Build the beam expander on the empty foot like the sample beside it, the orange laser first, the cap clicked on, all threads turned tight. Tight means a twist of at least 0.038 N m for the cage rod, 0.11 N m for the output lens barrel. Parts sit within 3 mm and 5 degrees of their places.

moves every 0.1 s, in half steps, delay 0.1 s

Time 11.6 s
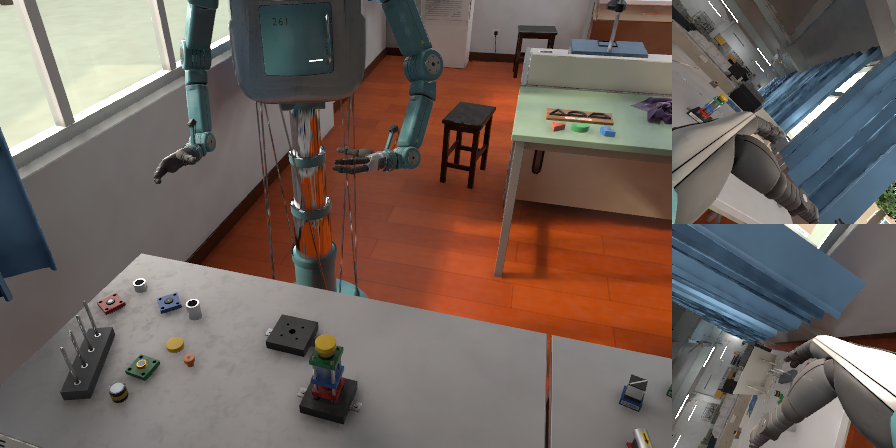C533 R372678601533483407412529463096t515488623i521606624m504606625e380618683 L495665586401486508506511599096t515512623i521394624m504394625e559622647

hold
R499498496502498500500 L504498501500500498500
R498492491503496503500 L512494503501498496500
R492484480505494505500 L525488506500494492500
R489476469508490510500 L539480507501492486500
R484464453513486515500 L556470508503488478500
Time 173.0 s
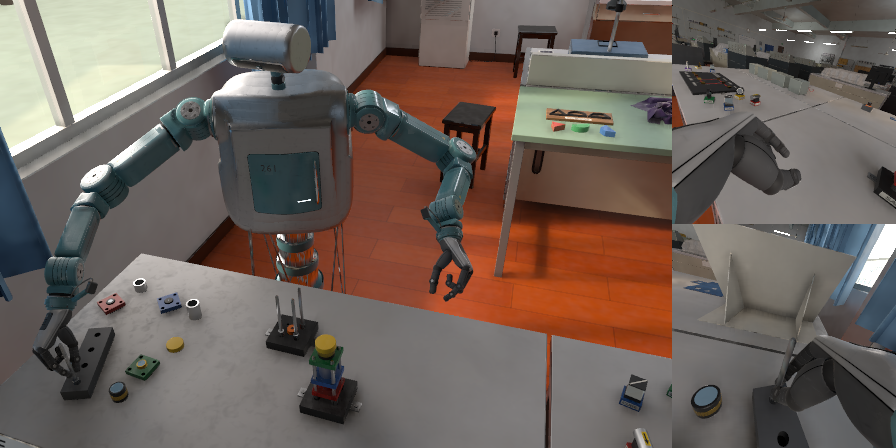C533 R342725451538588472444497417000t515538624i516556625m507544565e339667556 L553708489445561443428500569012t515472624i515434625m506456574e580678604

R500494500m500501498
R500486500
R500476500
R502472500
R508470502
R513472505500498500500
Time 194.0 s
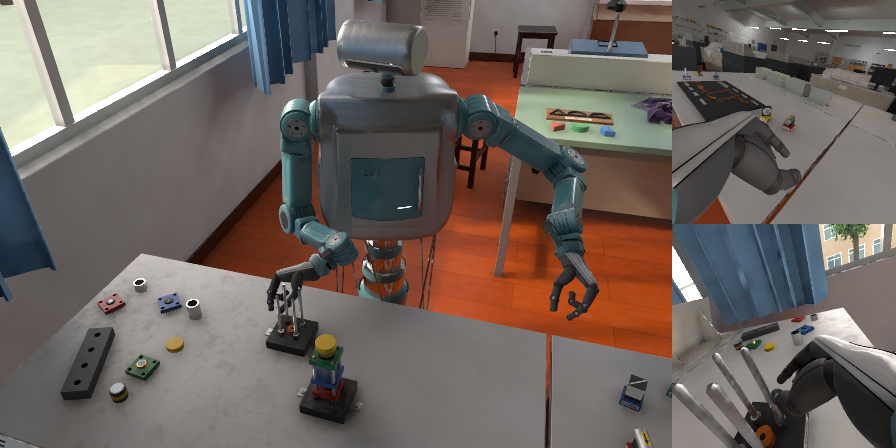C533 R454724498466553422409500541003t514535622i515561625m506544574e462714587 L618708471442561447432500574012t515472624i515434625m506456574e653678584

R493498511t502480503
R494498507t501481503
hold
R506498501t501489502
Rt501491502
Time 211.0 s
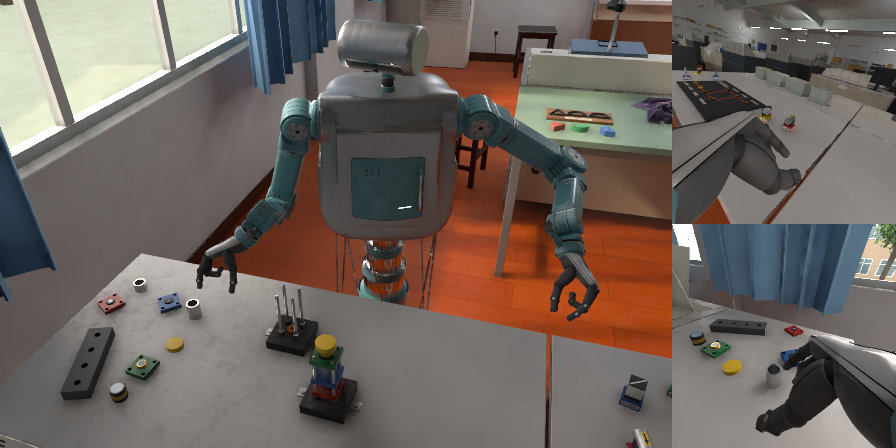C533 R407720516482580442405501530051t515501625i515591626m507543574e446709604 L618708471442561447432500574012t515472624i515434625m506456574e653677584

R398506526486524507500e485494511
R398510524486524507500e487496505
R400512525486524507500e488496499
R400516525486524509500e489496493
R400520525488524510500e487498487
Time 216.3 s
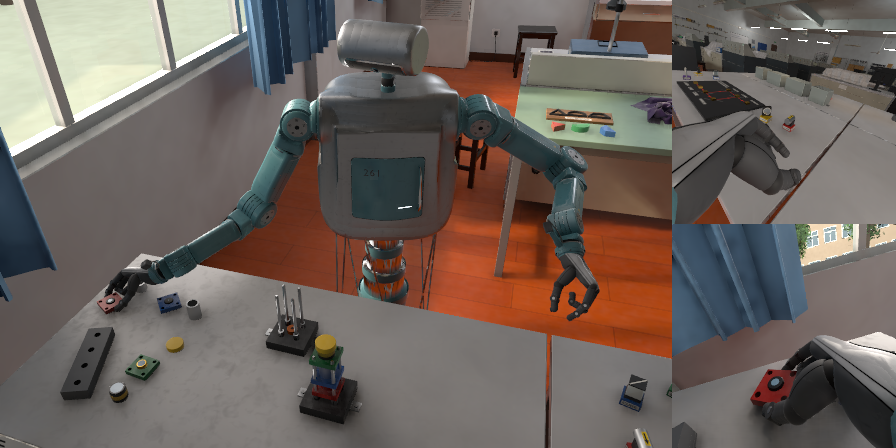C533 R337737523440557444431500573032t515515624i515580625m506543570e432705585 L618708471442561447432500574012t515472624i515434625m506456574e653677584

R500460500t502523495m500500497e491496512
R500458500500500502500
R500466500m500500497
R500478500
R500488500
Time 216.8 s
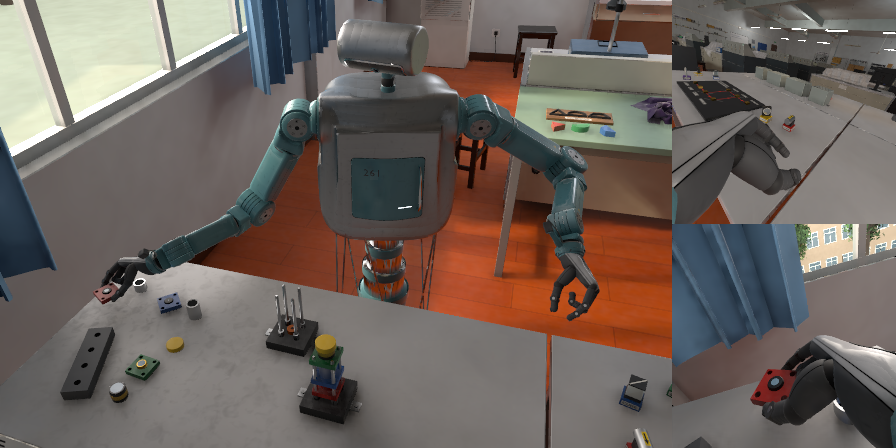C533 R337728523440556443431500573031t515516624i516580625m506543565e431704587 L618708471442561447432500574012t515472624i515434625m506456574e653678584

Rm500501498
hold
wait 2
R502496498500498500500
R507492495500496500500
R512484492500490500500
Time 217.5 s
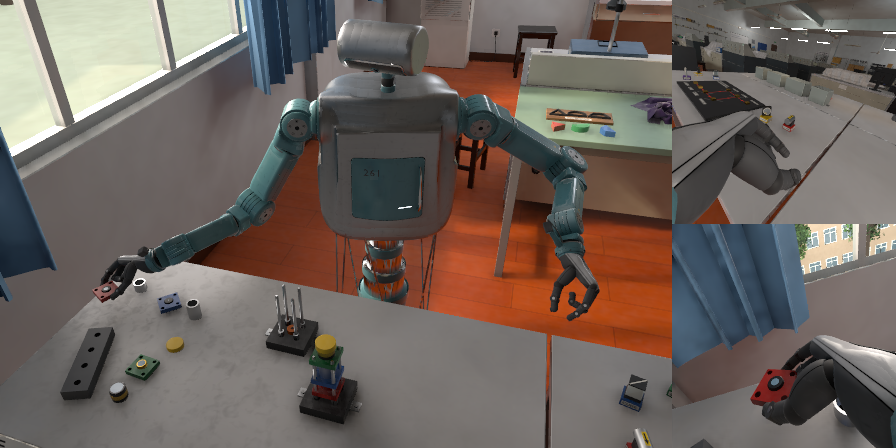C533 R338727523440556443431500572032t515516624i516580625m506544563e431704588 L618708471442561447432500574012t515472624i515434625m506456574e653678584

R520474486500486500500
R527464481500480500500
R532458476500476500500
R539448472500472500500e486490536
R544442467500468500500e480484536
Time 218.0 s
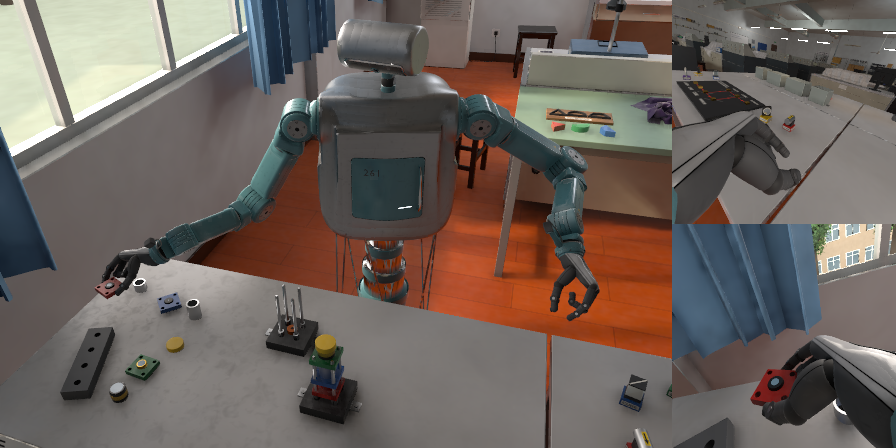C533 R344718518450556434420500560032t515516624i516580625m506544563e429704595 L618708471442561447432500574012t515472624i515434625m506456574e653678584

R549438464500464500500e476482536
R551436462500462500500e475480531
R553440463500462500500e471476528
R555444465498462500500e470474524
R557448466500462498500e470474522
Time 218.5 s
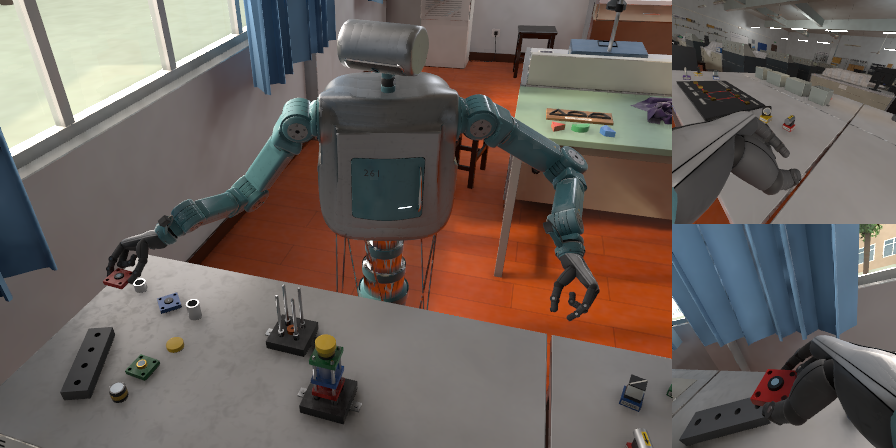C533 R359703508474557422405499531032t515516624i516580625m506544563e423698602 L618708471442561447432500574012t515472624i515434625m506456574e653678584

R561452464500462500500e472472516
R563458465500464500500e474472515
R565464467500464500500e475472513
R569468468500462500500e475474511
R571474469498462500500e478476507
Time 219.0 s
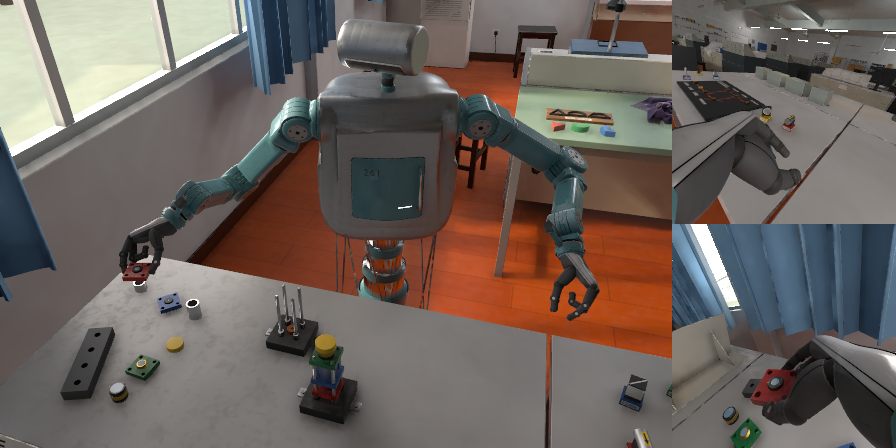C533 R377691499502557418400500497032t515516624i516580625m506544563e416691606 L618708471442561447432500574012t515472624i515434625m506456574e653678584

R574482471498464500500e480478506
R576488472500464500500e481480504
R580494473500462500500e484480500
R583498476500462498500e484480498
R587500478500464498500e484480497
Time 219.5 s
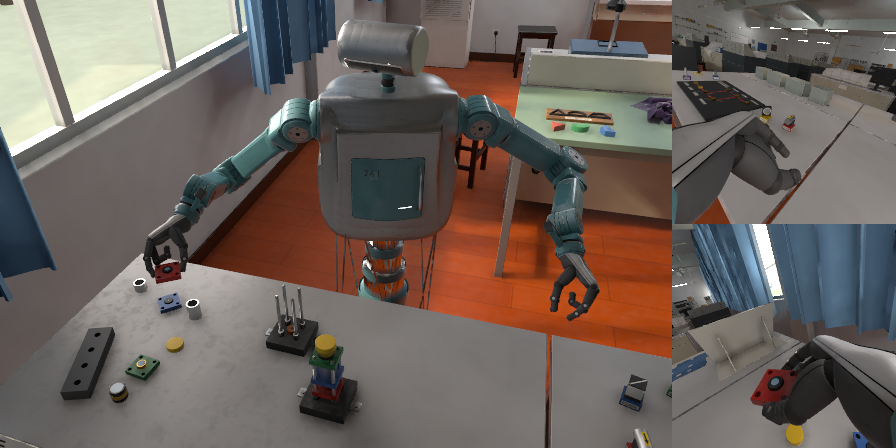C533 R398688491529557423407500464032t515516624i516580625m506544563e411686606 L618708471442561447432500574012t515472624i515434625m506456574e653677584

R586502480500464500500
R586504482500462500500
R587506485500462500500
R589506489500462500500
R590506491500462500500
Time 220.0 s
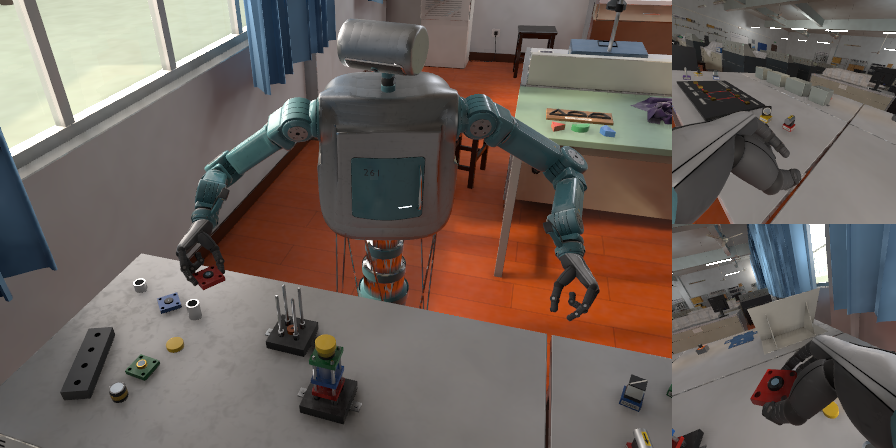C533 R423689487553557437424500435032t515516624i516580625m506544563e407681603 L618708471442561447432500574012t515472624i515434625m506456574e653677584

R589510497500462500500e478472481
R588512501500464498500e476470478
R585512503500464498500
R582510502500466500500
R571510504498470500500
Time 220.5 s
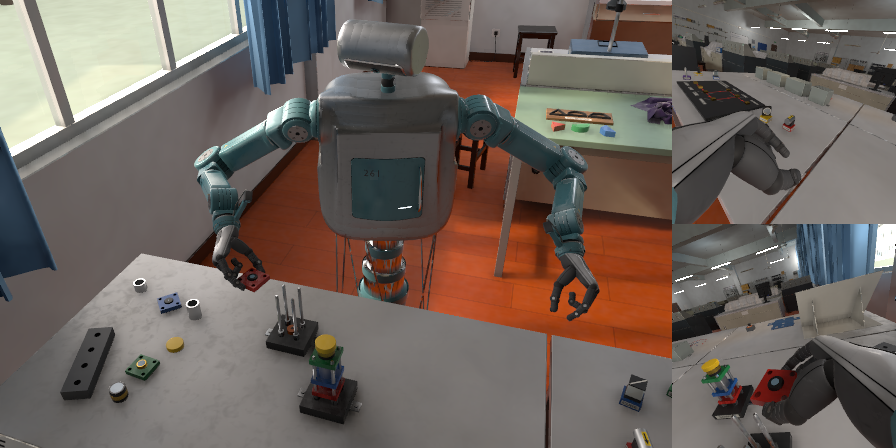C533 R447692488571557459449500414032t515516624i516580625m506544563e401674597 L618708471442561447432500574012t515472624i515434625m506456574e653678584

R561510503498474500500
R547512502500480500500
R534516502500486500500
R520518500500492500500
R510516500
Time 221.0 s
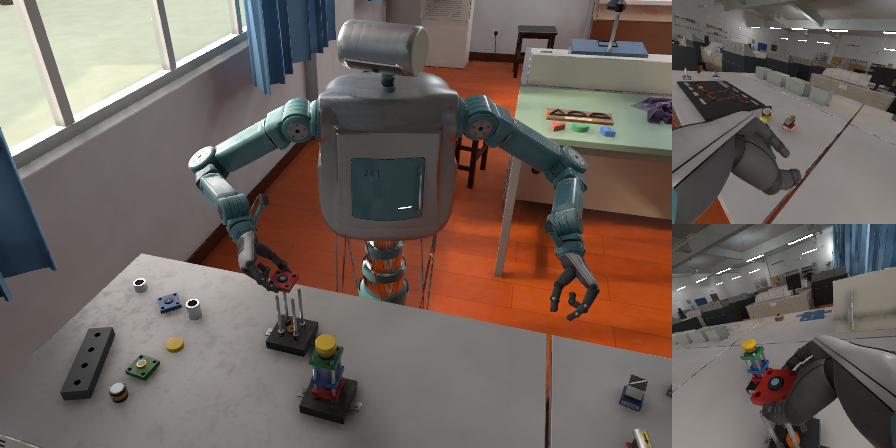C533 R460696489578557472466500406032t515516624i516580625m506544563e401674591 L618708471442561447432500574012t515472624i515434625m506456574e653678584

R502510500500498498500
R500504500
R500502500500500500500
R500500500t503523496i501477496m500501500
hold
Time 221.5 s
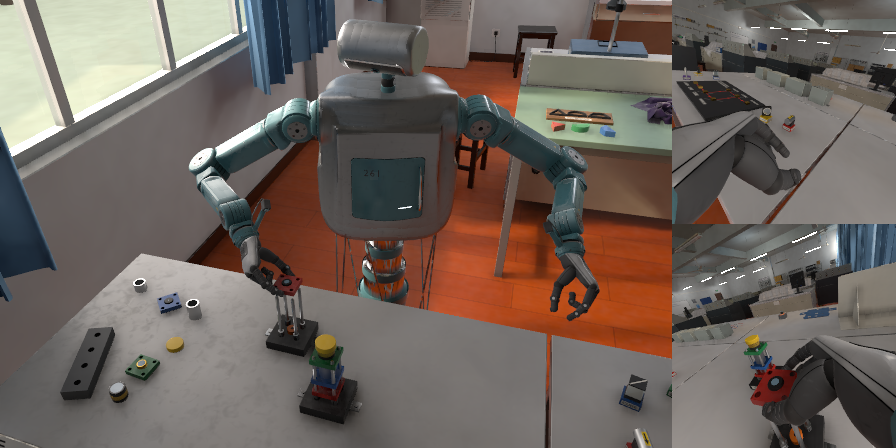C533 R461698489578556473467500405032t515516624i516580625m506544563e401674591 L618708471442561447432500574012t515472624i515434625m506456574e653678584

hold
hold
R500504500
R500508500
R500512500
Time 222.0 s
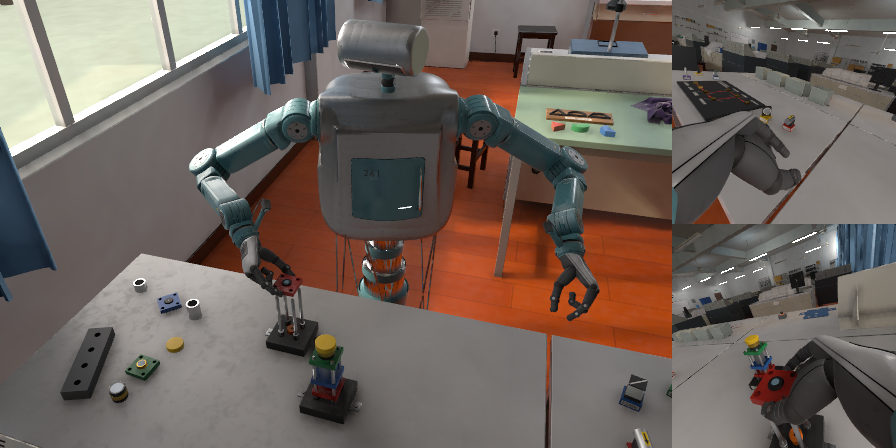C533 R461698489578556473467500405033t516515624i514580625m506545563e401674591 L618708471442561447432500574012t515472624i515434625m506456574e653678584

R500512500
R500512500
R500510500
R500508500t500523495i503477496
R500508500
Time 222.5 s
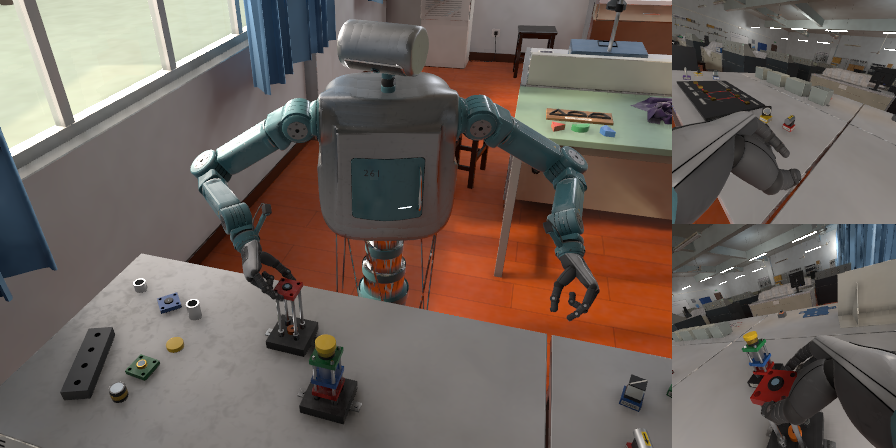C533 R461701489578556473467500405033t516515624i514580625m506545563e402676592 L618708471442561447432500574012t515472624i515434625m506456574e653678584

hold
R500504500
hold
hold
hold
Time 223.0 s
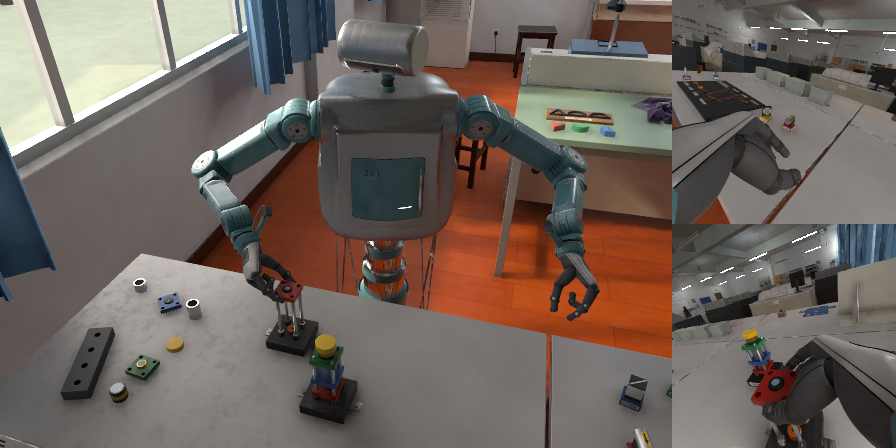C533 R461702489578556473467500405032t514515624i515580625m506545563e402676592 L618708471442561447432500574012t515472624i515434625m506456574e653678584

R500506500
R500514500
R500528500
R500540500
R500556500
R500566500
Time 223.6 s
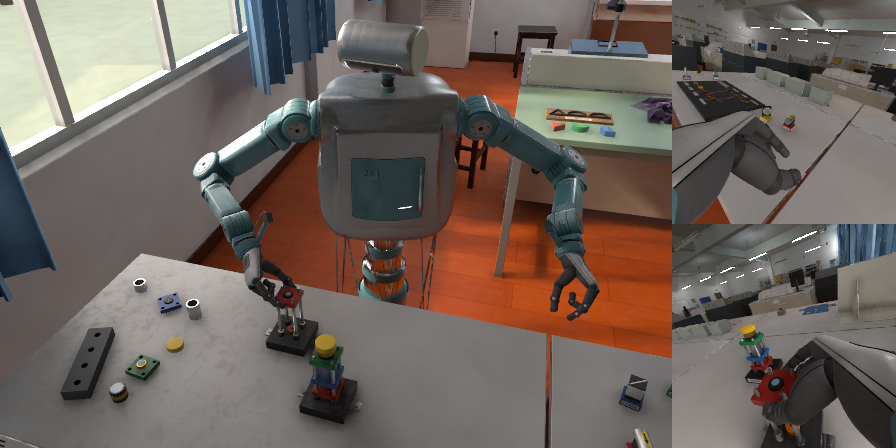C533 R461709489578556473467500405032t514515624i515580625m506545563e404679592 L618708471442561447432500574012t515472624i515434625m506456574e653678584

R500570500
R500564500
R500548502
R500532502
R500522500
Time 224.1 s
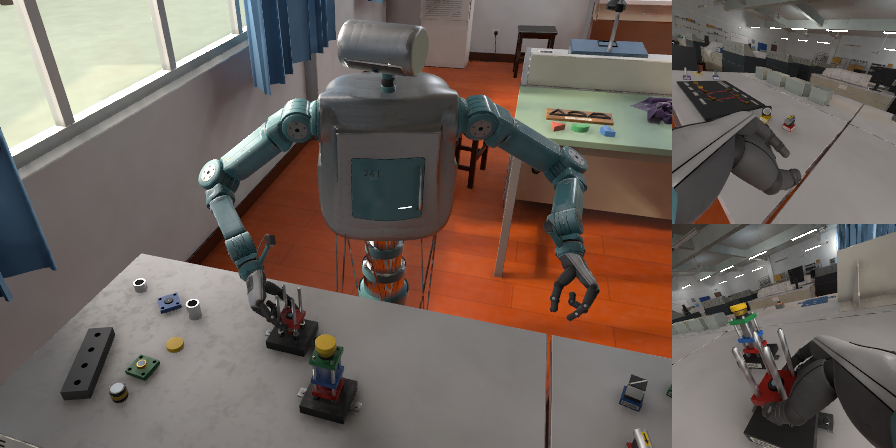C533 R461725489578556473467500405032t514516624i515580625m506545563e406683591 L618708471442561447432500574012t515472624i515434625m506456574e653678584

R500518500
R500514500
R500510500
R500506500
hold
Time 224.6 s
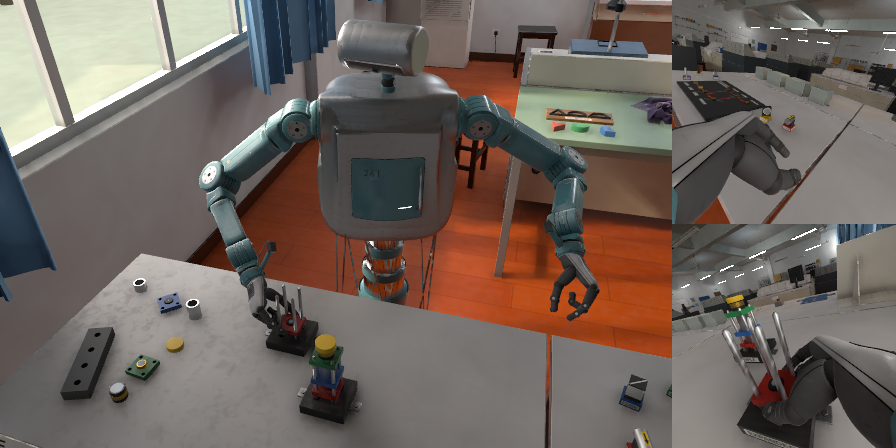C533 R461729489578556473467500405032t514516624i515580625m506545563e407684590 L618708471442561447432500574012t515472624i515434625m506456574e653678584

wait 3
Rt501512499i502488499
Rt500501500i500499500
Rt500499500i500501500
Rt500499500i499502500
Rt500498500i500502500
Rt500498500i500502500
Rt500490500i500508500m500499504
Rm500498507
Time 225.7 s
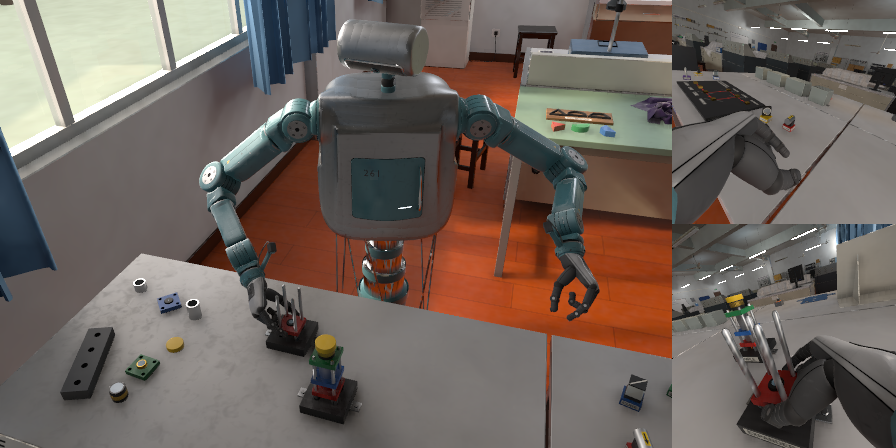C533 R461729489578556473467500405039t514511624i515585625m506545564e407684590 L618708471442561447432500574012t515472624i515434625m506456574e653678584

Rt501492500i501505500m500498507
Rt501497500m500499507
hold
Rm500500503
hold
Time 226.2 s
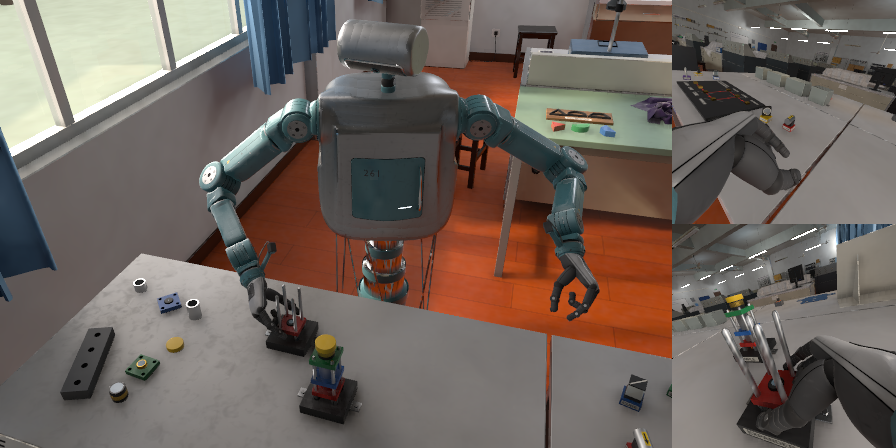C533 R461729489578556473467500405049t515503625i515590625m506543573e407684590 L618708471442561447432500574012t515472624i515434625m506456574e653678584

Rm500500501
R496498501
R491496504
R480492508
R469486511
R464482513500498500500
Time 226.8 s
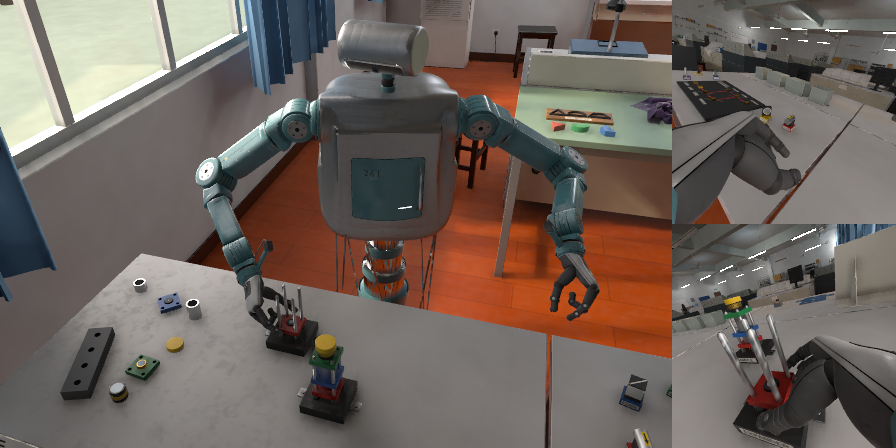C533 R457727490578556473467500406049t515503625i515590625m506543574e403678590 L618708471442561447432500574012t515472624i515434625m506456574e653678584

R465484511e458404468
R463486510e463406465
R469488510e478434479
R484492509502500500500e490466492
R493498505e497486497
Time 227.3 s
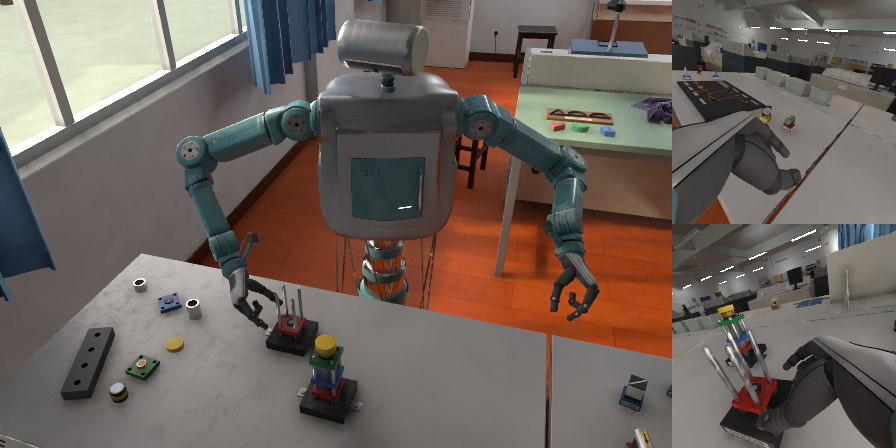C533 R449724493578557473468500405049t515503625i515590625m506543574e395659584 L618708471442561447432500574012t515472624i515434625m506456574e653678584

Re498494498
hold
hold
hold
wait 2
Re498490491
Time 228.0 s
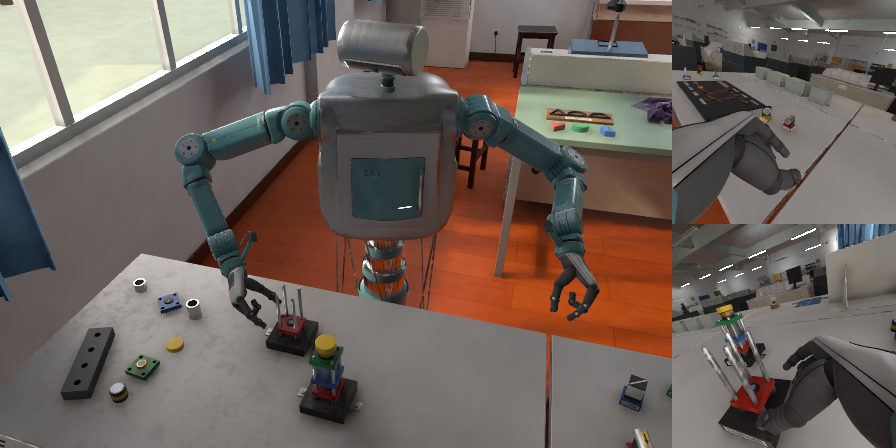C533 R449724493578557474468500405049t515503625i515590625m506543574e395658584 L618708471442561447432500574012t515472624i515434625m506456574e653678584

hold
Re497482487
R500500502
Re498486489
hold
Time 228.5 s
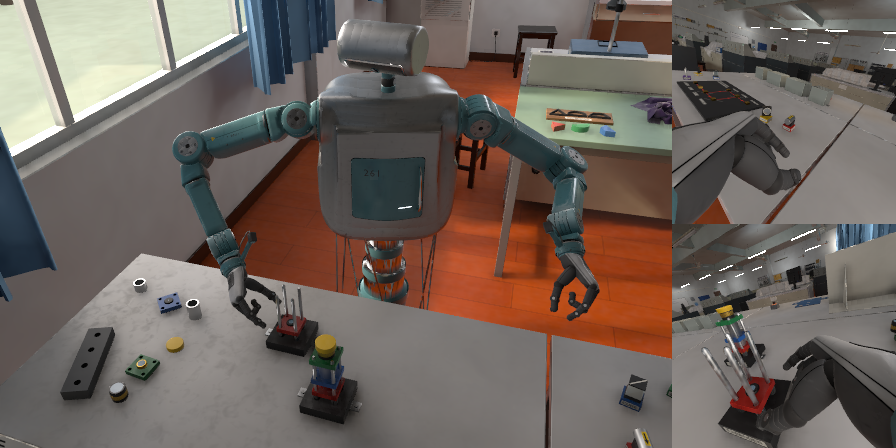C533 R449724493578557474468500405049t515503625i515590625m506543574e394655581 L618708471442561447432500574012t515472624i515434625m506456574e653678584

Re499488487
hold
R500498498e499486487
R500494498e500488492 L502496500500498500500
R497482493e498488498 L504492501500496500500
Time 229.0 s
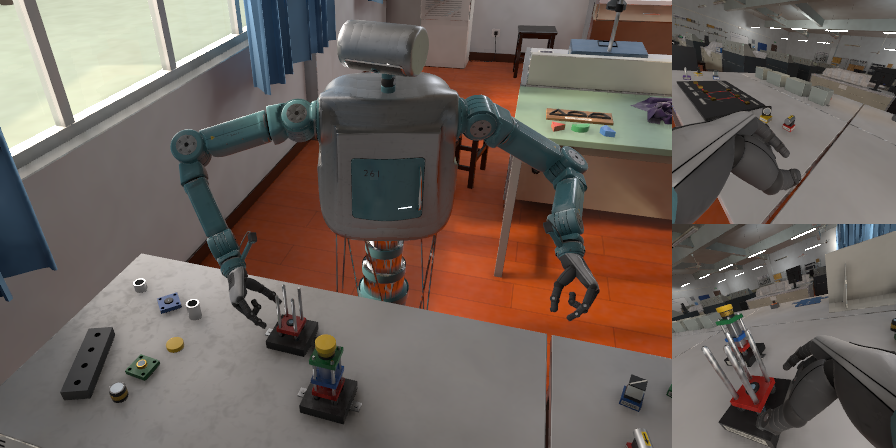C533 R449723493578557473468500405049t515503625i515590625m506543574e394652578 L618708471442561446432500573012t515472624i515434625m506456574e653678584

R497466487e497484503 L510486500500492500500
R495444476 L516478502500486500500
R496432472500498502500 L518472500500482500500
R494430472 L520472500500478500500
R495430468502500502500 L522470501500478500500
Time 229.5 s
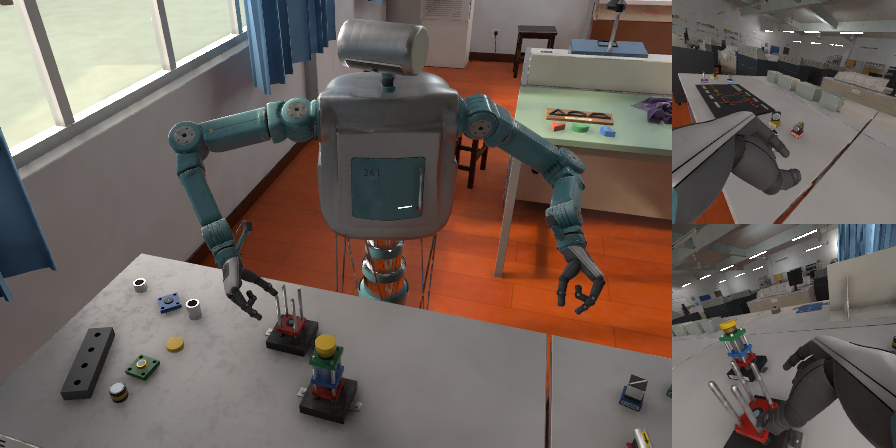C533 R447709487577558474468500405049t515503625i515590625m506543574e393647580 L623702471450562439423500564012t515472624i515434625m506456574e651680585

R496422464502500502500 L526464502500474500500
R497412458500498502500 L531458501500470500500
R501412457500498502500 L533456501500468500500
R507422459502498502500 L531458501500470500500
R514446464 L527464500500474500500e499500477
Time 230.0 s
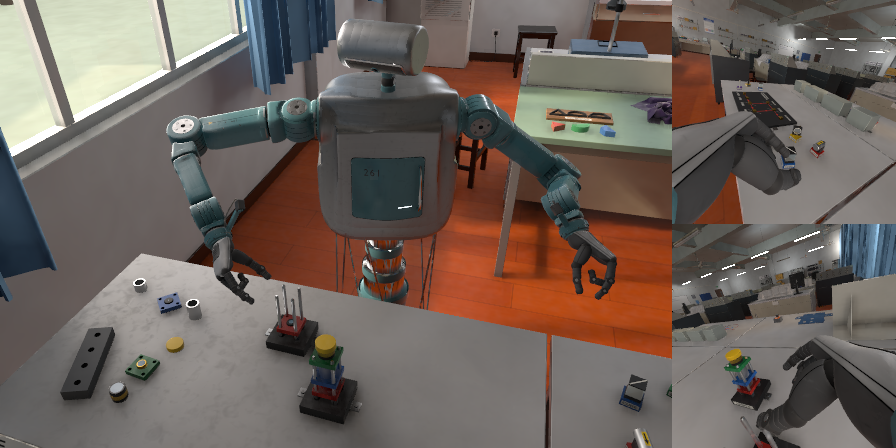C533 R447690478576560475469500405049t515503625i515590625m506543574e393644579 L630693471465561429410499544012t515472624i515434625m506456574e649683583

R523470470 L520472500500478498500
R545492483e507502467 L513482499500486498500
R564506498500498502500 L506488499500492500500
R573510512
R571512520 L502498500500498500500
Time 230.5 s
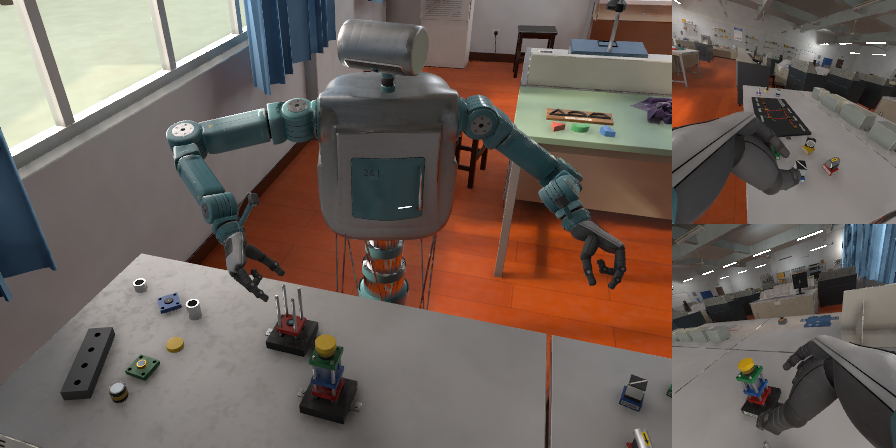C533 R460685474576561476470500405049t515503625i515590625m506543574e395645571 L635687471476562425405500530012t515472624i515434625m506456574e648683578

R551510518500500500500
R532506511
R515502505
hold
hold
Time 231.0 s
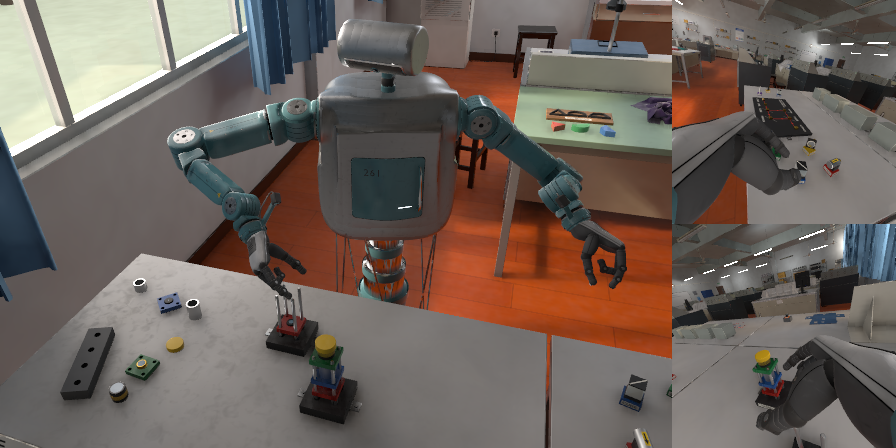C533 R468687477576561476470500405049t515503625i515590625m506543574e396648569 L635687471476562425405500530012t515472624i515434625m506456574e648683578

R500500500
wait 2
B501498498
B503495489
B506489476
B510483463
B514477452
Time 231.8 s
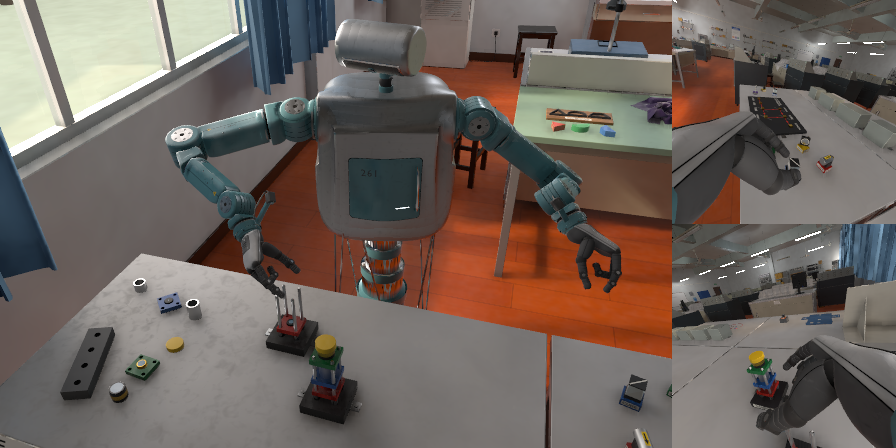C533 R459686478574561473466500406049t515503625i515590625m506543574e389648575 L625687464473562426406500535012t515472624i515434625m506456574e642683568

R498502500 B516473442
B517469434
B519466428
B520465425
B519465425
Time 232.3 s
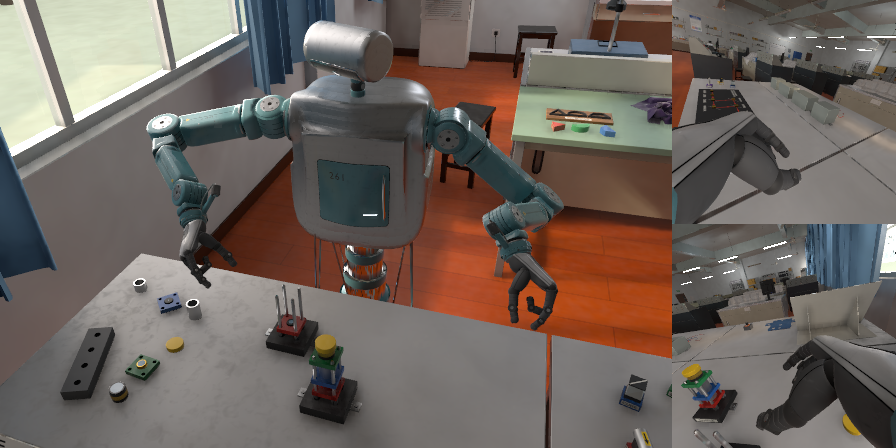C533 R414687491566561456444500417049t515503625i515590625m506543574e369648603 L572687437456562435417500556012t515472624i515434625m506456574e611683532

B518466427
B518468431
B517471437
B514475446
B511480456
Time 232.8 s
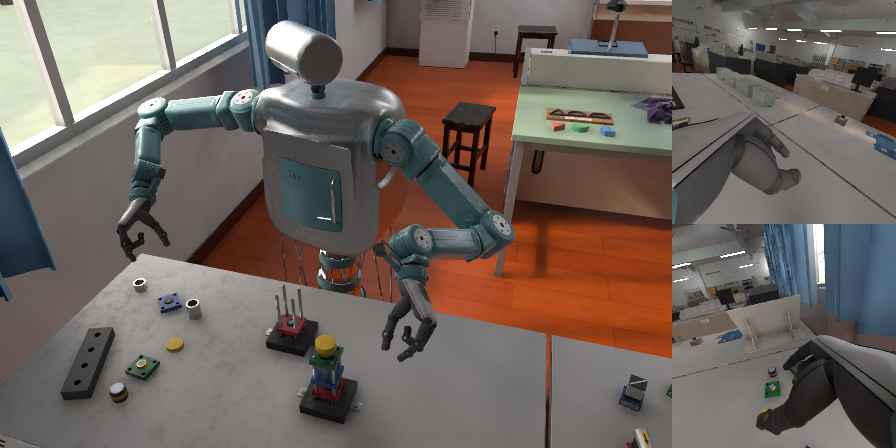C533 R370687516552561440425500434049t515503625i515590625m506543574e356648636 L508687424441562448434500575012t515472624i515434625m506456574e573683506

B509485468
B506491481
hold
hold
hold
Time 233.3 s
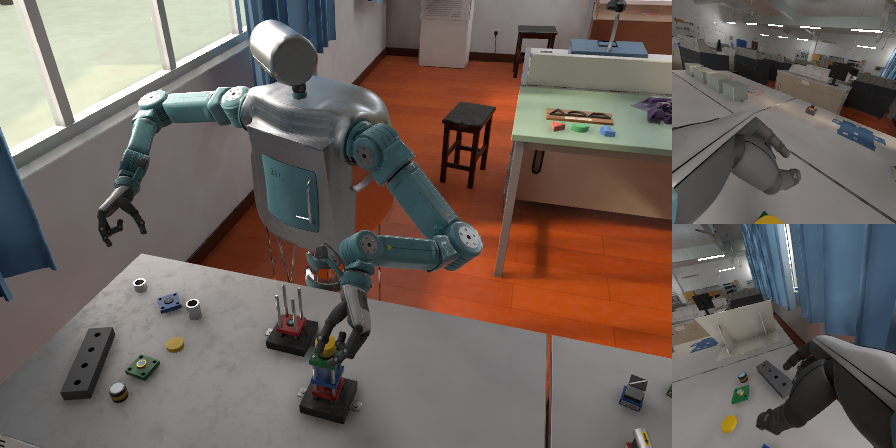C533 R357687527547561436419500441049t515503625i515590625m506543574e354648645 L487687423437562454441500581012t515472624i515434625m506456574e562683501

hold
L498500500
hold
hold
R497508503t500503500i500496500
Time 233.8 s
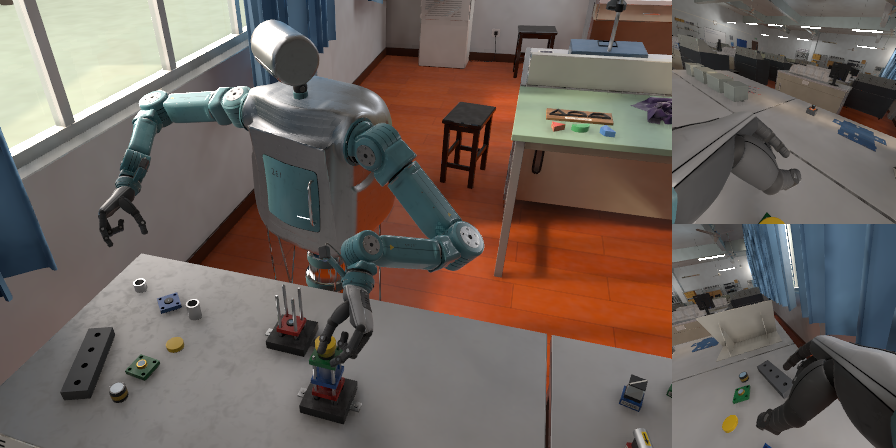C533 R358687527547561436419500441049t515503625i515590625m506543574e354648644 L489687423436562454441500581012t515472624i515434625m506456574e563683501

R494518509500502500500t500509500i500495500
R489534520498504500500t500510500i500495500
R487548530498506500500t500504500i500495500
R482564537497508497500t500503500i500495500
R478576542497510497500t500501500i500498500
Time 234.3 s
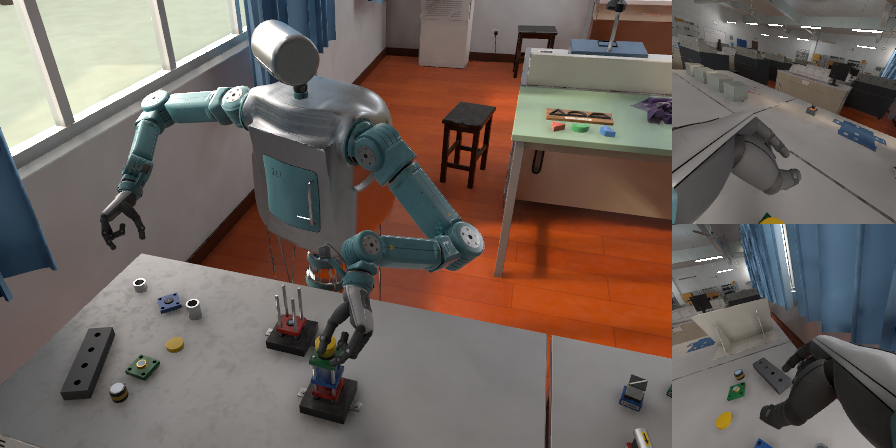C533 R356695532545560434417500444037t515511625i516584625m506543574e356650648 L488687423436562454441500581012t515472624i515434625m506456574e563683501

R477582546497510497500t500509499i500492499m500500499
R475582546497510497500t500501500i500498500m500501500
R478580544497510497500t500506499i500491499m500500499
R480580543498510500500t500497500i500502500m500500501
R483572541498508500500
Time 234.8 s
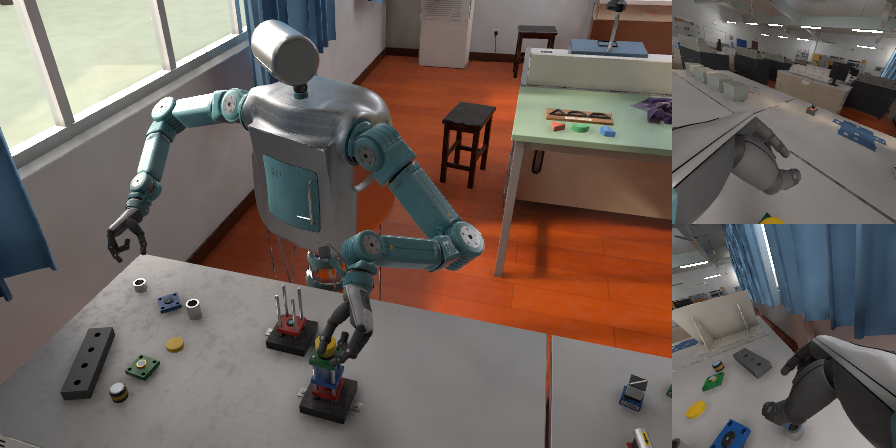C533 R349715543540556428413500451028t515517624i516576625m506543573e362661655 L488687423436562454441500581012t515472624i515434625m506456574e563683501

R484562535498508500500
R486546528498506500500
R492530517500504500500
R496514507500502500500
R498506502
